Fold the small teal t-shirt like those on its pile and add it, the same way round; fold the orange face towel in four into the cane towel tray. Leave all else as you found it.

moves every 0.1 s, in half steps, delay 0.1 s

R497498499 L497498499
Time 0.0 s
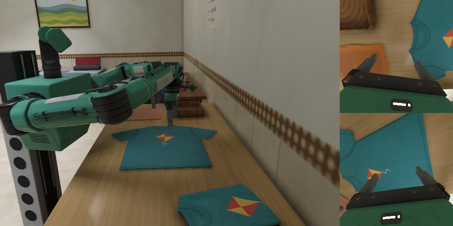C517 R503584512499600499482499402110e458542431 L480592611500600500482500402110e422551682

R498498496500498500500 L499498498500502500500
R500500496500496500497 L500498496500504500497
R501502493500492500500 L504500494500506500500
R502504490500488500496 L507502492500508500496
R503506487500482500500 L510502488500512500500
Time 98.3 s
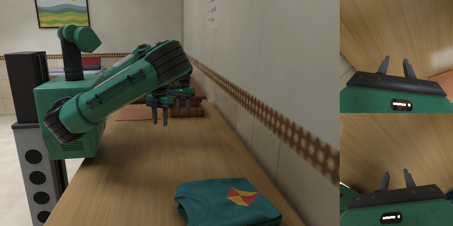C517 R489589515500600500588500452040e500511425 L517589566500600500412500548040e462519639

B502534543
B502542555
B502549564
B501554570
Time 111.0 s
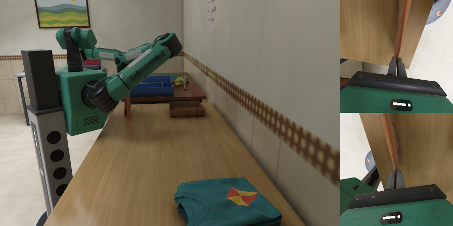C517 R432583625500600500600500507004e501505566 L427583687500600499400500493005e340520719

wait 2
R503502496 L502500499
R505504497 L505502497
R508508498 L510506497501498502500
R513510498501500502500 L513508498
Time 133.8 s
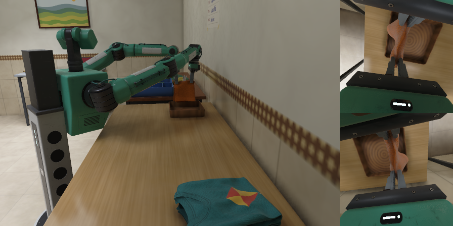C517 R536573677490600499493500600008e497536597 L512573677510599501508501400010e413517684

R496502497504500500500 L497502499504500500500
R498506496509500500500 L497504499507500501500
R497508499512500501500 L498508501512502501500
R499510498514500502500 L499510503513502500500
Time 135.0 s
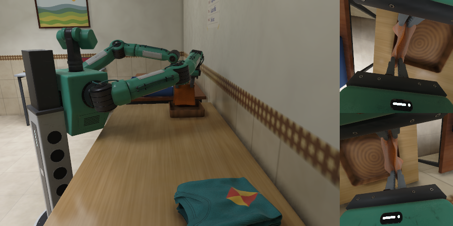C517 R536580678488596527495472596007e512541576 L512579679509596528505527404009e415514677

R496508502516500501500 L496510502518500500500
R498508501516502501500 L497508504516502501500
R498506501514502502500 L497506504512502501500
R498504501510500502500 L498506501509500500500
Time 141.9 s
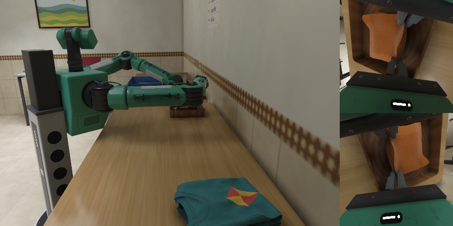C517 R538611646487590542496457590007e524559532 L514610647509590542504542409009e431531665

R497502495 L496504493
R496500497
hold
hold
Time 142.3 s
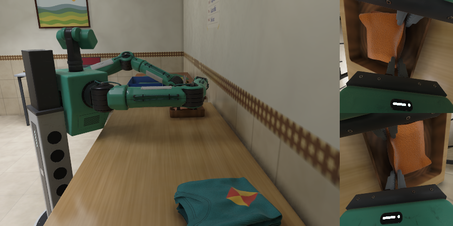C517 R538612644487590542496457590007e524560530 L514611645509590542504542409009e431531664

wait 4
L496498502
hold
hold
hold
R498498501499500498516 L498498501500500500515
hold
R497498499500500500500
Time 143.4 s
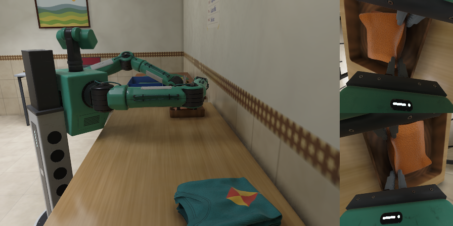C517 R538612644487590542496458590019e524559530 L514611645509590542504542409018e431531664

hold
L497498499
hold
hold
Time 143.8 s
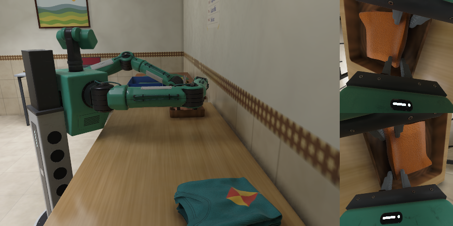C517 R538612644487590542496458590023e524560530 L514611645509590542504542409024e431531664

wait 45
R497494499 L497494499
R498490496 L496490497
R497482495497500499500 L497484495498500501500
R496478493 L498480492496500500500
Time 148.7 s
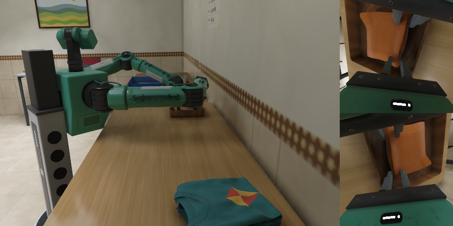C517 R538611644487590541496458591023e524559530 L514610645509590542504542409024e431531664

R496474493496500500500 L498474492496500500500
R498472492496500500500 L496472493496500500500
R499470494493500499500 L496470493493500499500
R497470495491500500500 L497470495490500498500
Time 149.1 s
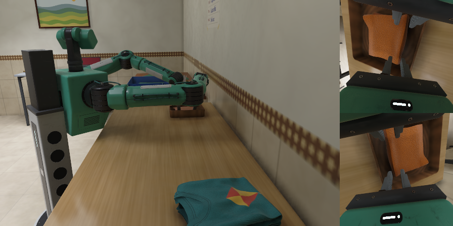C517 R538606642487591539496461592023e524557529 L514605643509592539504538408024e430529664

R499470498487500500500 L497472499488500499500
R499474498481500498500 L496474500484500499500
R501474502481500498500 L494474501479500499500e486496525
R502474504481500498500 L493474504479500499500e485498528
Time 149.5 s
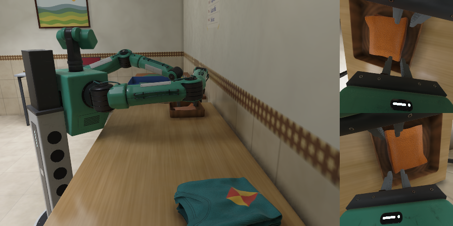C517 R538600642488595528496471596023e524553534 L514600642509595529504529404024e428528668

R503472505479500499500 L492472506479500499500
R502474508479500499500 L490474507479500499500
R501476511479500499500 L490476512479500499500
R502474513479500499500 L490476512481500498500
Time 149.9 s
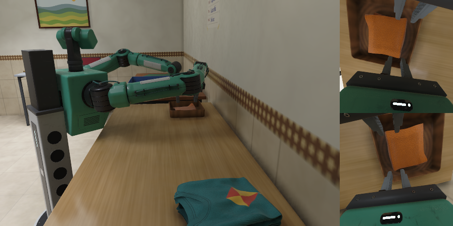C517 R539595643488598514496485599023e523548543 L513594644510599514504514401024e424527675

R503478514483500497500 L490478512484500499500
R504482512486500498500 L490480512487500500500
R502486508488500499500 L492486511488500499500
R501490506493500499500 L494490505493500499500
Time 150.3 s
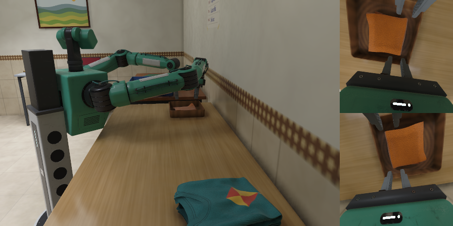C517 R541591646489599502496498600023e521544554 L511590646510599502504502400024e420528681

hold
hold
L498498501500500500500
hold
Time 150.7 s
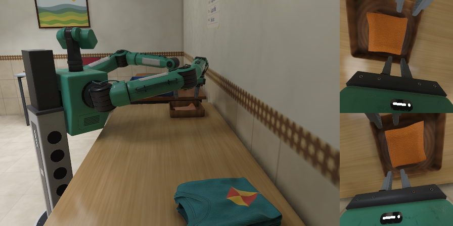C517 R541591646489599500496500600023e520543557 L511590647511599500504500400024e419529683

hold
R494500501 L497502499
R494506501500500500497 L500506500500500500496
R493512504 L500512500
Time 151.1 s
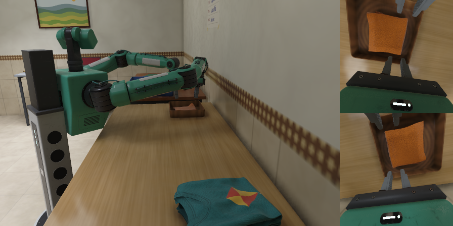C517 R541591646489599500496500600023e520543557 L511590647511599500504500400024e419529683

R491518505500500500497e498506505 L503518501500500500497
R488522504e499506507 L504524503
R490526503500500500496 L504526503500500500497
R490528503 L504526503e509516495
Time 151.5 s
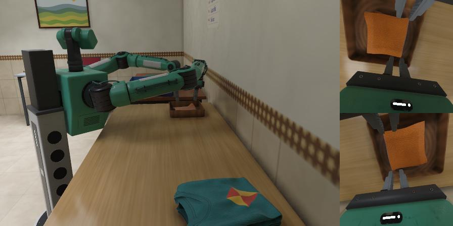C517 R539595647489599500496500600013e520544557 L512595647510599500504500400014e421532683

R490528503500500500497 L504528503499500498496e509512495
R492526502 L503528501e508518498
R493528504 L500528500
R495528503 L500526500
